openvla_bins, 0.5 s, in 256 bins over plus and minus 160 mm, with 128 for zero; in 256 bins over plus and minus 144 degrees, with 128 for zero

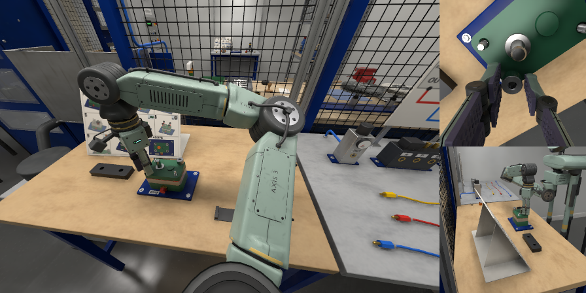R -228 63 451, 0 78 63, 71 45 -55, 26. Base. Camera 1294, 0 -78 -63

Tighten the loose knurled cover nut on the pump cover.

129 128 128 128 86 94 55 128 128 128
